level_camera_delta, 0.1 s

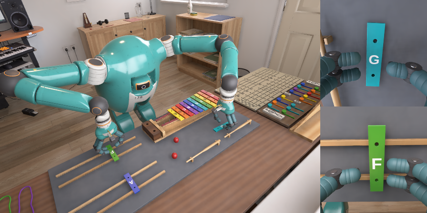R -260 619 586, 0 100 0, -80 0 -60, 31, tips 0 -24 130, 12 24 131, -12 24 131. L 265 632 723, -1 100 0, -50 0 87, 31, tips 0 24 129, 12 -23 130, -12 -24 130. Base. Camera 662, -4 57 82, 100 7 0

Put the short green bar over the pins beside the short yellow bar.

R493506499500505500501t500500500i500500500m500500500 L500500500500500500501t500500500i500500500m500500500 B500500500
